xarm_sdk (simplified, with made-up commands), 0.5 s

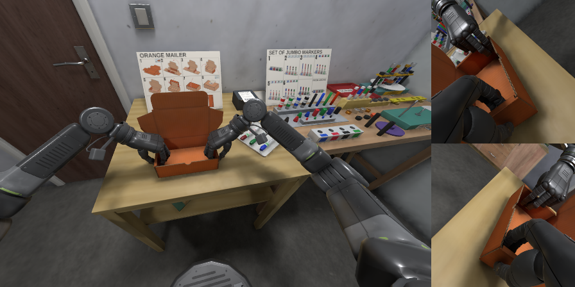R 488 -109 841, 0 5 -100, -2 100 5, 5, tips 16 41 123, 23 61 125, 6 61 124, -10 43 56, -22 42 51. L 508 104 839, 0 -4 -100, 0 100 -4, 5, tips 15 -35 124, 24 -55 125, 6 -55 124, -10 -44 56, -22 -42 51. Base. Head -12 36. Camera 158 -17 1268, 68 -17 -71, -21 -98 4
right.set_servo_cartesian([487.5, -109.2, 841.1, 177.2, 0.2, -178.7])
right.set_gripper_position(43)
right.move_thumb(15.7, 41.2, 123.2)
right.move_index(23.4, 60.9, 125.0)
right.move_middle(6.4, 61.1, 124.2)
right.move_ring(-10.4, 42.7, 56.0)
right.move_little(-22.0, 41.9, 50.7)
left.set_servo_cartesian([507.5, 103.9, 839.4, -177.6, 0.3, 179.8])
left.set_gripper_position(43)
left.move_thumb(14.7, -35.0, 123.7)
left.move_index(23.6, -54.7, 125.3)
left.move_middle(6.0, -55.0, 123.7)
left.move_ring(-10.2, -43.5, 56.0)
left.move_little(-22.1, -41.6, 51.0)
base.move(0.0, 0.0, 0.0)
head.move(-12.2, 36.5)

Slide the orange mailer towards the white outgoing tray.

right.set_servo_cartesian([488.9, -110.2, 838.5, 177.4, 0.1, -178.7])
right.set_gripper_position(0)
right.move_thumb(15.7, 46.1, 121.7)
right.move_index(22.9, 57.4, 124.0)
right.move_middle(6.4, 58.5, 123.2)
right.move_ring(-10.6, 42.9, 55.9)
right.move_little(-21.2, 41.1, 51.2)
left.set_servo_cartesian([508.9, 102.9, 836.6, -177.7, 0.3, 179.8])
left.set_gripper_position(0)
left.move_thumb(15.1, -40.5, 122.2)
left.move_index(23.1, -51.7, 124.3)
left.move_middle(6.0, -52.0, 122.6)
left.move_ring(-10.3, -43.2, 56.0)
left.move_little(-21.7, -41.6, 51.0)
base.move(0.5, -0.6, 0.0)
head.move(-12.1, 36.5)
